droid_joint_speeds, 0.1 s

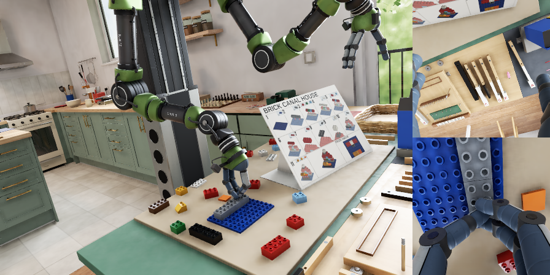R joints -11 -23 100 -13 -41 -158, 354 -180 54, -4 1 -100, -100 6 4, 0, tips 0 1 143, 12 2 144, -12 1 146. L joints -5 25 102 -38 -105 -130, 602 240 378, 0 0 -100, 47 88 0, 126, tips 0 75 145, 12 -74 147, -12 -74 147. Torso joints 812. Base. Camera 916 -806 467, -70 67 -25, 71 68 -17

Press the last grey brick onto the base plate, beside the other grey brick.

[0.00, 0.00, 0.00, 0.00, 0.01, 0.00, 1.00, 0.000, -0.019, -0.001, 0.000, 0.011, 0.001, 0.000, 0.022, 0.001, 0.00, -0.01, 0.01, 0.00, 0.00, 0.00, 0.00, 0.000, 0.000, 0.000, 0.000, 0.000, 0.000, 0.000, 0.000, 0.000, 0.002, 0.000, 0.000, 0.00]
